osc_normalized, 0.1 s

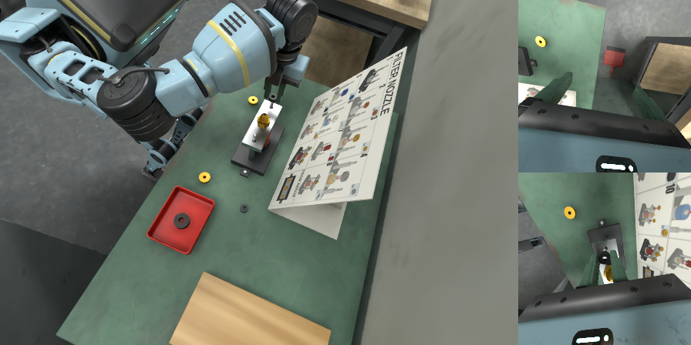R 559 -67 157, 0 0 -100, 100 5 0, 21. L 487 221 197, 0 0 -100, 0 100 0, 110. Base. Camera 674 -513 650, -10 43 -90, 90 43 10

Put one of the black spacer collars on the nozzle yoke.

[0.002, 0.002, -0.013, 0.000, 0.000, 0.000, 0.77, 0.000, 0.000, 0.000, 0.000, 0.000, 0.000, -1.00, 0.000, 0.000, 0.000]
